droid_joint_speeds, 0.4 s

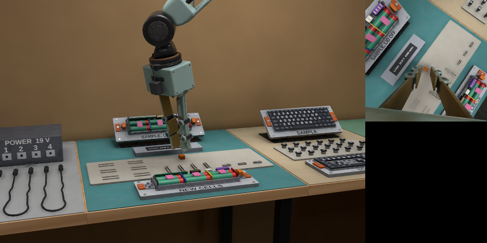R joints 27 45 87 -13 56 132, 741 -436 61, -19 -10 -98, -48 88 0, 31. Torso joints 15. Base. Camera 1064 738 421, -26 -93 -24, -96 27 0

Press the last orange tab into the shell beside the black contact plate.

[0.01, 0.17, -0.35, 0.10, 0.47, 0.78, 0.82, 0.000, 0.000, 0.000, 0.000]
